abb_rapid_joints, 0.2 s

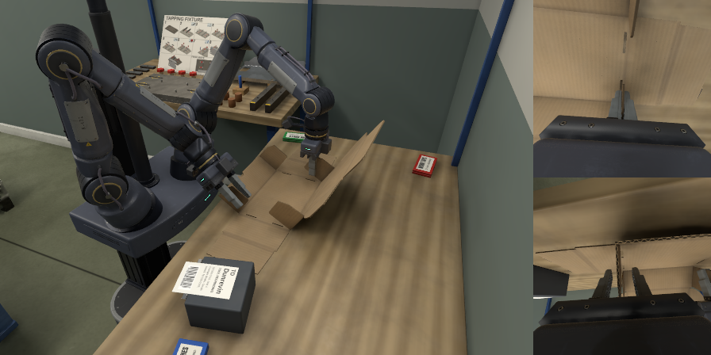R joints -57 20 -12 135 -90 39 118, 391 -46 898, 71 1 -70, -2 100 -1, 35. L joints -12 32 -6 89 -19 64 16, 501 188 878, -1 0 -100, -1 100 0, 2. Torso joints 408. Base. Camera 805 -650 1471, -40 72 -57, 88 47 -3
T_ROB_R: MoveAbsJ [-56.7,19.7,-11.9,135.5,-90.4,38.7,118.1], vmax, fine, tool0;
T_ROB_R: g_MoveTo 35.3;
T_ROB_L: MoveAbsJ [-12.1,31.8,-6.0,88.8,-18.6,63.9,16.2], vmax, fine, tool0;
T_ROB_L: g_MoveTo 2.4;
Set_torso [408.4];
Set_base [0.0,0.0,0.0];

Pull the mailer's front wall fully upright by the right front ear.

T_ROB_R: MoveAbsJ [-57.8,20.5,-11.5,137.0,-92.9,40.3,123.0], vmax, fine, tool0;
T_ROB_L: MoveAbsJ [-12.3,31.0,-6.2,90.4,-19.2,61.8,16.7], vmax, fine, tool0;
T_ROB_L: g_MoveTo 0.0;
Set_base [0.0,-0.2,0.0];
